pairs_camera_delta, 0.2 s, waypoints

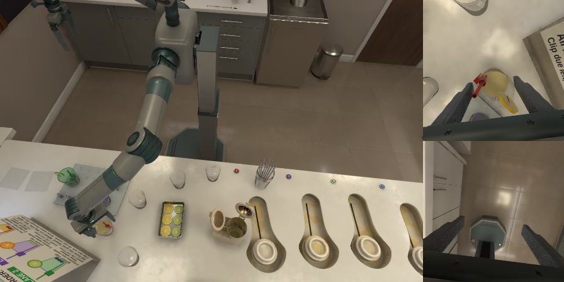R -749 -538 1310, -1 55 83, 9 -83 55, 128. L -487 385 1099, -1 55 83, -72 57 -39, 89. Base. Camera 1202, 1 -55 -83

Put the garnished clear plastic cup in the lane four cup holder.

R: position x=+0 y=+0 z=+0 rotation rx=+0.0 ry=+0.0 rz=+0.0 | L: position x=+0 y=+0 z=+0 rotation rx=+0.0 ry=-0.3 rz=+0.2 grip=-3 | base forward=+0 left=+0 turn_left=+0.0
